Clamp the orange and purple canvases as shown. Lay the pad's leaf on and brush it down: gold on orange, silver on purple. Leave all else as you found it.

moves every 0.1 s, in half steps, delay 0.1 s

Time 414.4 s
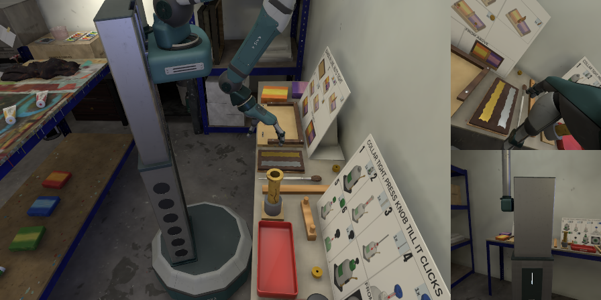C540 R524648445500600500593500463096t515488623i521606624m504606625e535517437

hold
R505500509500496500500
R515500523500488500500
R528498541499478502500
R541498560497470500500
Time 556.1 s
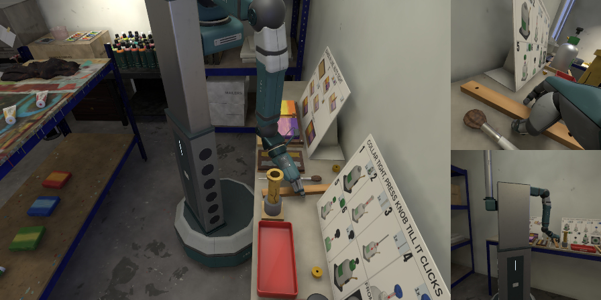C540 R552677410542590491504488401025t516519624i515574625m506544574e523546446

hold
Rt499505500i500496500
hold
Ri500496500
Rt499504500i500496500
Rt499504500i500496500
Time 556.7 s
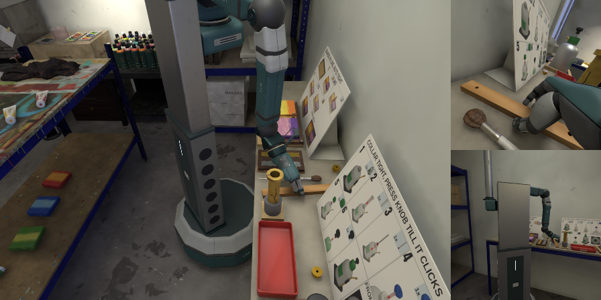C540 R552677410542590491504488401019t516523624i515571625m506544574e523547446

Ri500496500
Rt500499500i500496500
Rt500505499i501495499
Rt501511497i502490497m500500497
hold
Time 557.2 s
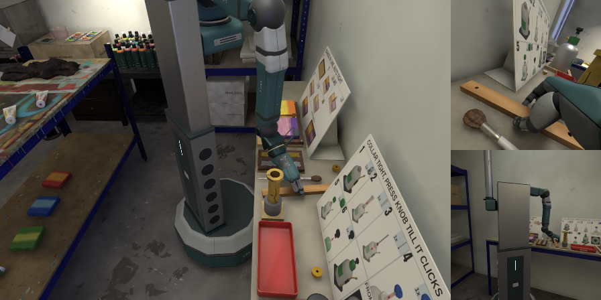C540 R552677410542590491504488401015t515525624i515567625m506544574e523547446

Rt500506499i500495499m500500497
Rm500500497
Rm500500497
Rm500500497
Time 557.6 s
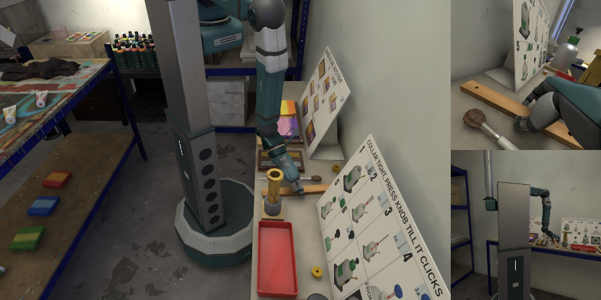C540 R552677410542590491504488401014t515526624i515567625m507544569e523547446

hold
Rm500500497
hold
R500494500
R500484500m500501498
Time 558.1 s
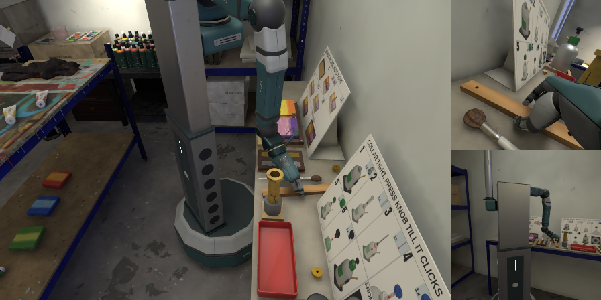C540 R552677410542590491504488401014t515526624i515567625m507544565e523547446

R500468500t501507499i501493499
R500450500
R500438516t501508498i501492498
R502434538500496500500t501510498i501491498
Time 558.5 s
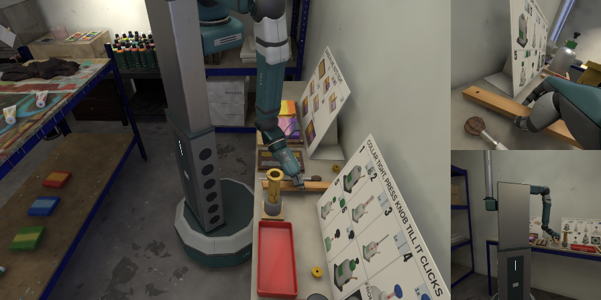C540 R552670410542590491504488401015t515526624i515567625m507545564e523541446

R503438559500492500500t501511497i502489497m500500499
R503448568500492500500t501513497i502488497
R504462564500492500500t501514496i502487496
R504474548500494500500t501516496i502485496
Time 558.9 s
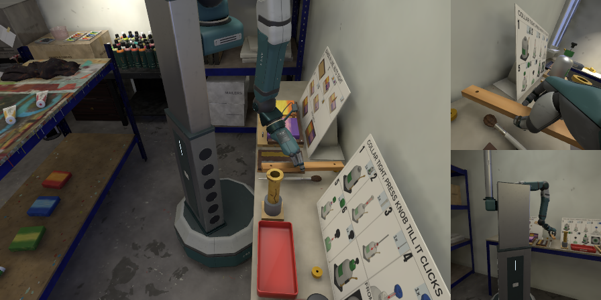C540 R552658422543590493509488401014t515527624i515567625m507545563e525528449

R504484529500496500500
R504494514t502516496
hold
R502500501
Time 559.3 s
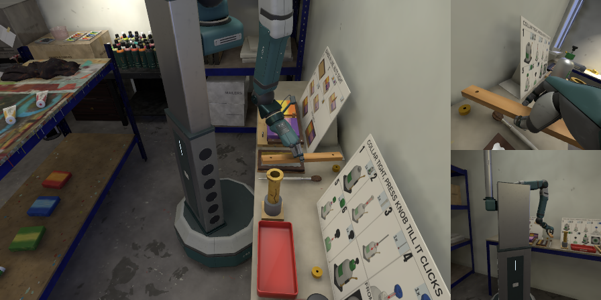C540 R552655427543590494512487401014t515527624i515567625m507545563e527525451

hold
B498500502
B490500508
B480500518
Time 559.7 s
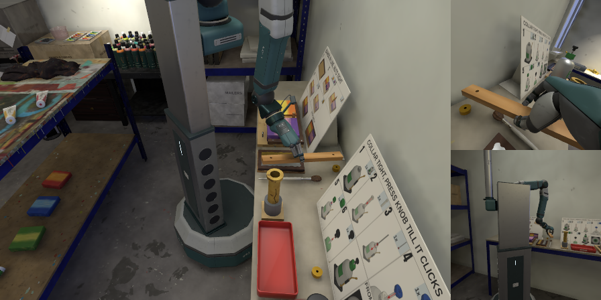C540 R552655427543590494512488402014t515527624i515567625m507545563e527525451

B469499528
R498498499501500498500 B459499538
R502500501 B449498545
B442497551
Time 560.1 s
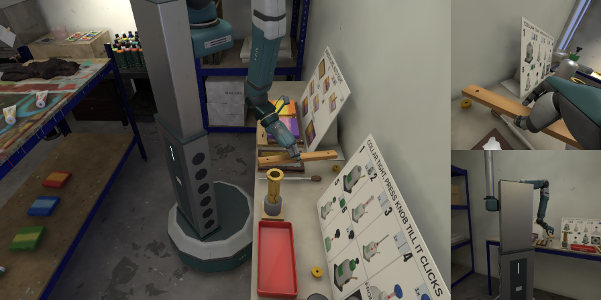C540 R548655427543590498520488403014t515527624i515567625m507545563e522525449

B436497557
B432496559
B429496562
B429496562
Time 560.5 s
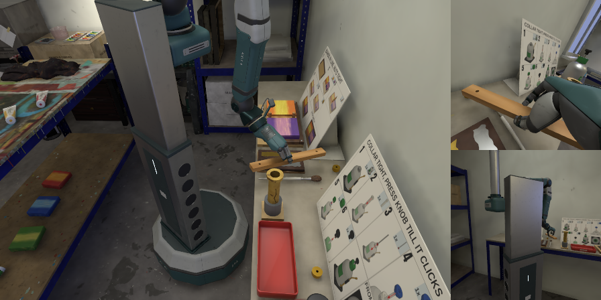C540 R540655425543590505536488408014t515527624i515567625m507545563e511525443

R500500500 B431496560
B434496559
B438497554
B444497547
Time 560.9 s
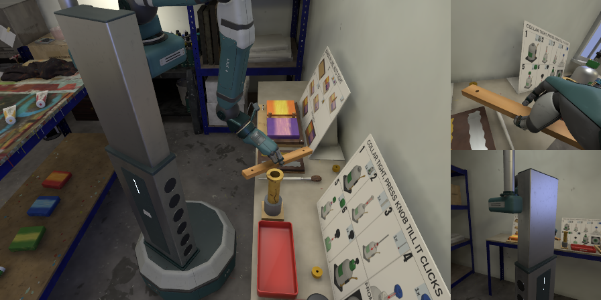C540 R531655422542590513552488415014t515527624i515567625m507545563e500525435

B453498541
B462498533
B472499524
R500498500 B484499514
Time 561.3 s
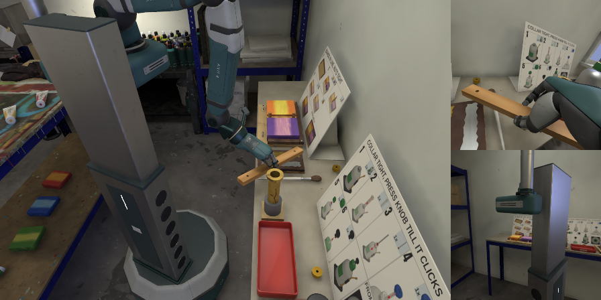C540 R526655419540590517561488422014t515527624i515567625m507545563e493525427

hold
hold
hold
hold
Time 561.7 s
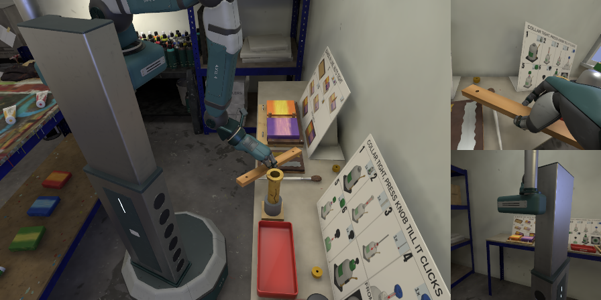C540 R525655418540590518562488423014t515527624i515567625m507545563e492525425

R500500497500500500500
hold
hold
hold
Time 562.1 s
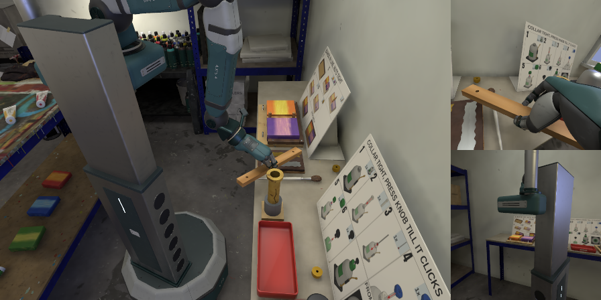C540 R525655418540590518562488423014t515527624i515567625m507545563e492525425

hold
R499498517498496499500 B500500500
R496496539500492497500
R493496565498486496500
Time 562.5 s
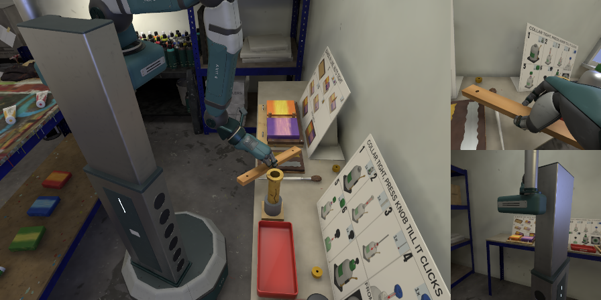C540 R525655420540590518564487424014t515527624i515567625m507545563e492525426

R492494582497482495500
R490494596498478493500
R491492604498474493500
R493494609498472493500
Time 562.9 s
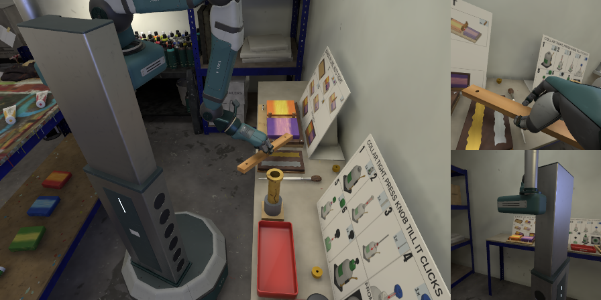C540 R523654437540589522573483433014t515527624i515567625m507545563e496526435

R496496611499472492500
R497500610499472492500
R499504611499470492500
R504508610499470492500
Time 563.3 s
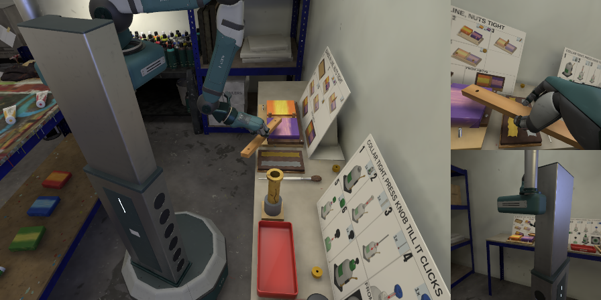C540 R522653459540587529584478450014t515527624i515567625m507545563e500529451

R507512610502470491500
R510516610502472491500
R513520607502472491500
R514522605501474493500
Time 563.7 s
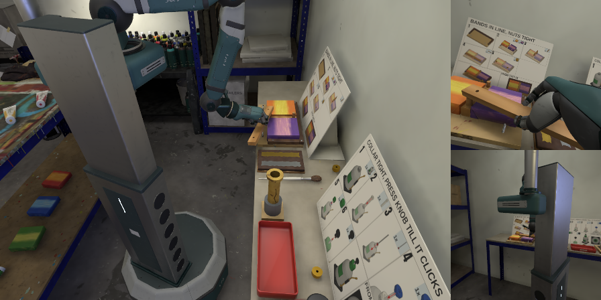C540 R524656481538585537591473468014t515527624i515567625m507545563e501534469

R514522605501474493500
R512520598502476494500
R511518587502480494500
R509512567502486494500
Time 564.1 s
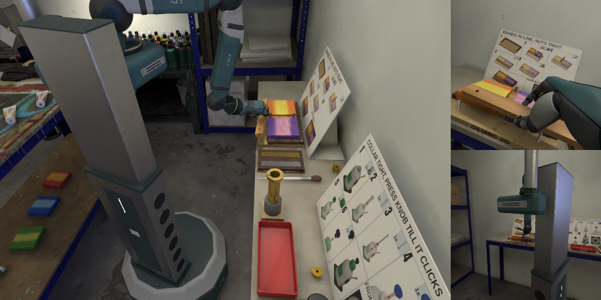C540 R527660502535583544594468484014t515527624i515567625m507545563e498540484

R507508548503490497500
R502504525
R501502508500498500500
hold
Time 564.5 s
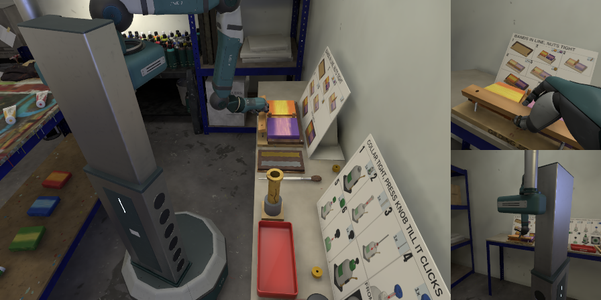C540 R528662510534581547594467489014t515527624i515567625m507545563e496543490

hold
R500506500
R502514501
R502520501
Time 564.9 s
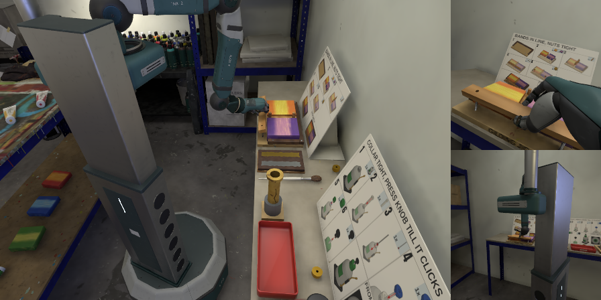C540 R528663510534582547594467489014t515527624i515567625m507545563e496543490

R500518503502500501500
R502510501
hold
R498500499
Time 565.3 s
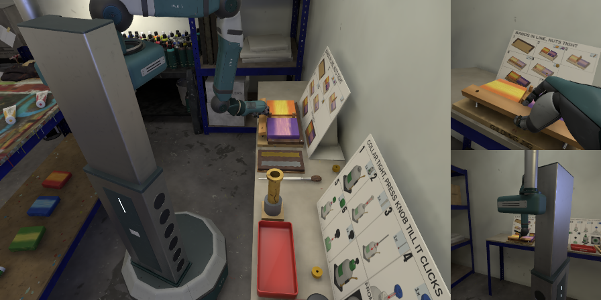C540 R529666511534581547594467489014t515527624i515567625m507545563e496547490

hold
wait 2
R498502499
R498504499t503515496
R501506498
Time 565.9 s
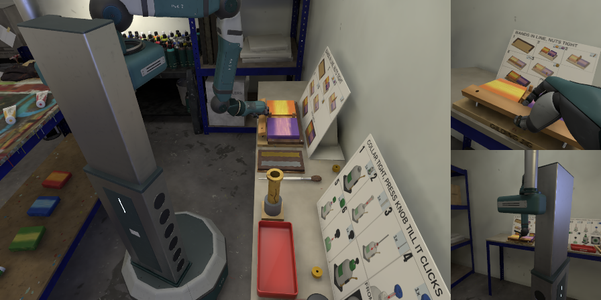C540 R529666511534581547594467489014t515527624i515567625m507545563e496547490

R501508498
R500508500
R500510500
R500510500499500502500
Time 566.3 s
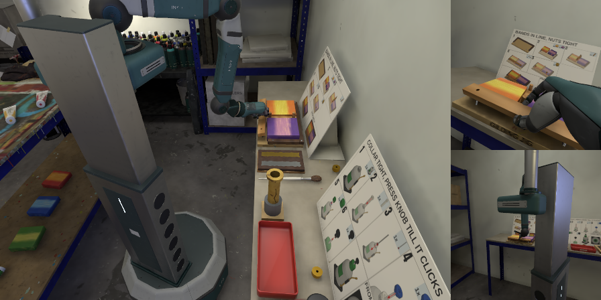C540 R529667511534581547594467489013t517527624i515567625m507545563e496548490

hold
hold
R503500500
R503496500t499514496
R502496501
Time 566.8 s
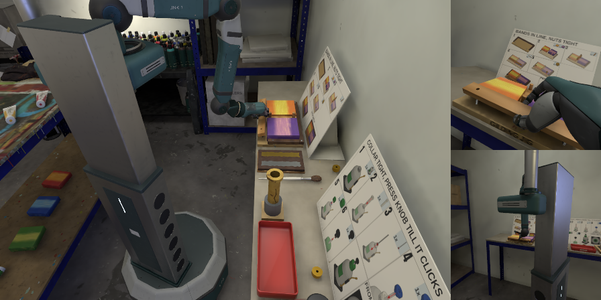C540 R529668511534582547594467489013t518528624i515567625m507545563e496548490

hold
hold
hold
R498496499
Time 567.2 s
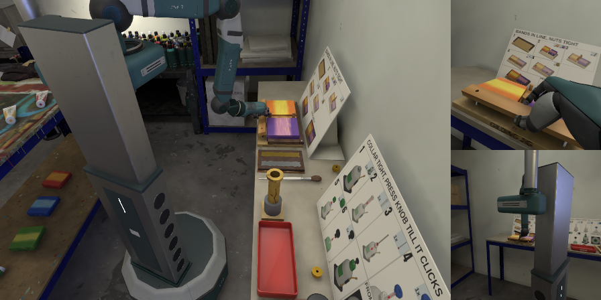C540 R529667511534582547594467489013t516528624i515567625m507545563e496548490

R498496499497500500500
hold
R497500500499500502500
R497502500
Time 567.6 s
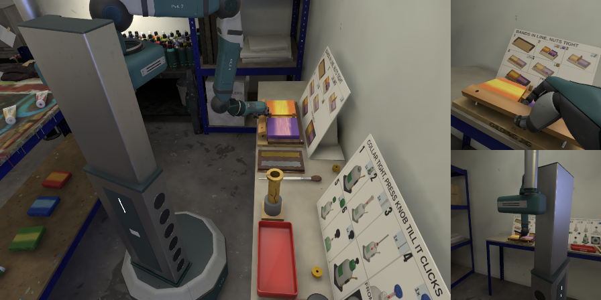C540 R529667511533582546594467490013t516528624i515567625m507545563e496547490

hold
R500504500
R500504500
hold
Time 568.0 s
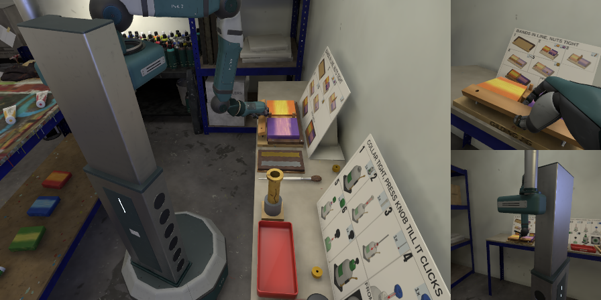C540 R528667511533583546594468490013t516528624i515567625m507545563e496547490

R500500500
R503500500
R503502500
hold
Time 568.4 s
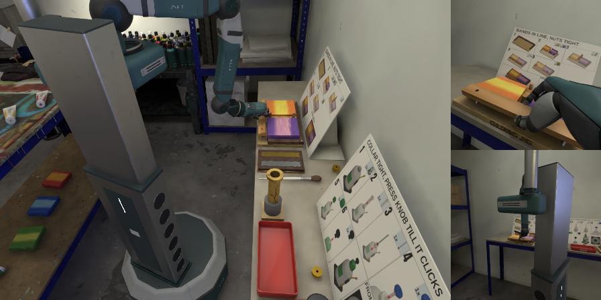C540 R529668510533583546594468490013t516528624i515567625m507545563e496547490

R500502500
hold
hold
hold
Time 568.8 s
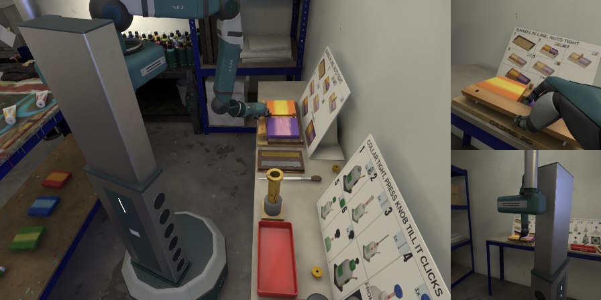C540 R529668510533583546594468490013t516528624i515567625m507545563e496548490

hold
hold
R502500501
R500500503
hold
R500502500
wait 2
